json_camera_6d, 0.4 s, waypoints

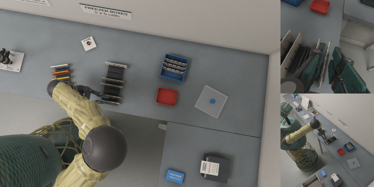R -192 30 1012, 76 21 61, -17 98 -13, 17. Camera 1907, 1 -13 -99
{"arm": {"position": [-0.192, 0.030, 1.012], "rotation": [0.627, 0.008, -0.779, -0.172, 0.977, -0.129], "gripper": 0.017}}

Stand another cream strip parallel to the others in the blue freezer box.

{"arm": {"position": [-0.190, 0.037, 1.047], "rotation": [0.627, 0.009, -0.779, -0.173, 0.977, -0.128], "gripper": 0.017}}
